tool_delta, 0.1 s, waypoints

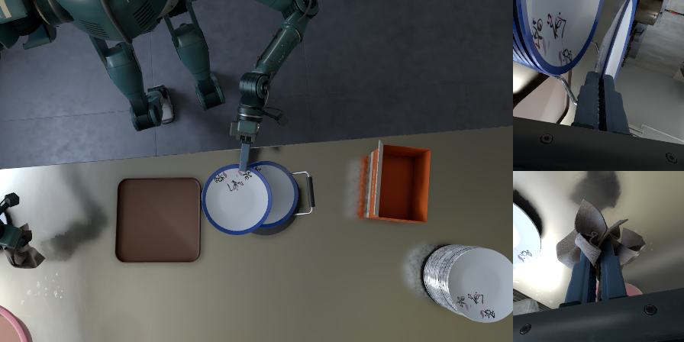R -648 1054 -46, -8 97 -24, 97 2 -24, 7. L -51 1035 149, -14 32 -94, -5 -95 -31, 3. Base. Camera 2000, -2 99 13, 100 2 0

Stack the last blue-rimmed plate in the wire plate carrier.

R500500500500500500499 L540494485500509497497 B500500500
